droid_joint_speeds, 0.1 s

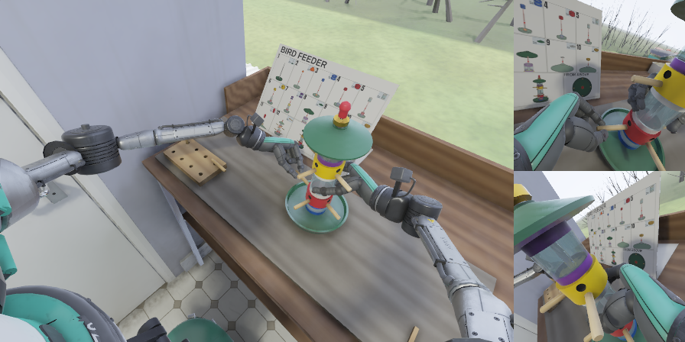R joints 93 21 -128 52 24 53 144, 582 -2 1074, -45 80 -40, 87 49 0, 44, tips 16 15 124, 24 72 124, 7 76 125, -10 43 56, -22 42 50. L joints 61 38 -68 69 112 -37 11, 611 77 1018, -15 -77 -62, -99 17 2, 0, tips 15 -36 124, 17 -55 126, 6 -45 62, -10 -43 56, -22 -42 51. Torso joints 366. Base. Camera 200 -159 1538, 48 47 -74, 69 -73 -1

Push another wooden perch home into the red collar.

[0.01, 0.03, 0.00, 0.03, 0.00, -0.01, -0.01, 0.70, -0.001, -0.016, 0.005, -0.002, 0.014, 0.002, -0.002, 0.010, 0.003, 0.000, 0.000, 0.000, 0.000, 0.000, 0.000, -0.01, 0.00, 0.01, -0.02, 0.01, -0.02, -0.03, 1.00, -0.009, 0.030, 0.010, -0.010, -0.035, 0.016, 0.000, 0.000, 0.000, 0.000, 0.000, 0.000, 0.000, 0.000, 0.000, 0.000, 0.000, 0.000, 0.00]
